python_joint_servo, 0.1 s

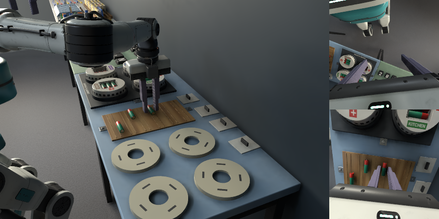R joints 105 85 -115 108 -92 80 -36, 377 -454 14, 0 0 -100, 85 -53 0, 26. L joints 125 30 -86 109 -54 99 -97, 327 89 285, 0 0 -100, 0 100 0, 128. Torso joints 304. Base. Camera -248 -979 483, 69 52 -51, 59 -81 -2
right.servo_j([1.836, 1.483, -2.006, 1.879, -1.602, 1.400, -0.624])
right.gripper.move(0.026)
left.servo_j([2.187, 0.525, -1.501, 1.902, -0.935, 1.735, -1.690])
left.gripper.move(0.128)
torso.move(0.304)
base.move(0.000, 0.000, 0.000)

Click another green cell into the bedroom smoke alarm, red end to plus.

right.gripper.move(0.000)
